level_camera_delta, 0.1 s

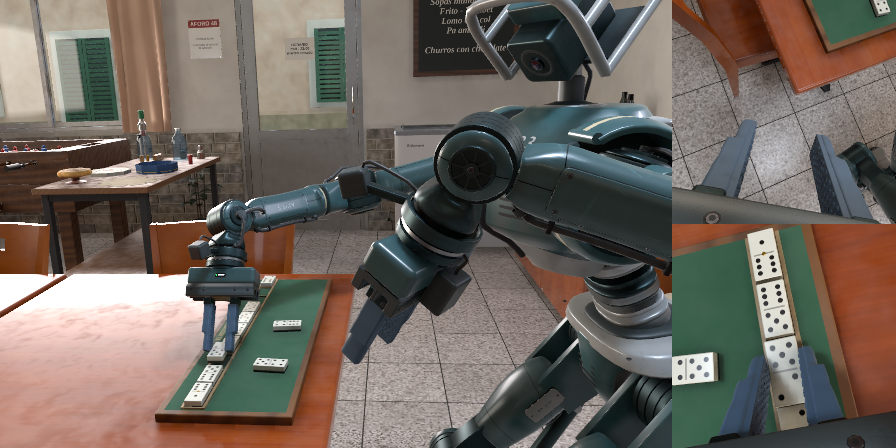R -199 390 831, -5 84 -53, -100 0 8, 24. L 28 236 506, -40 86 31, 62 1 78, 44. Base. Camera 1187, -1 23 97, 100 3 0

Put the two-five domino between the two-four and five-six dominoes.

R500507499500500500490 L500500500 B500500500
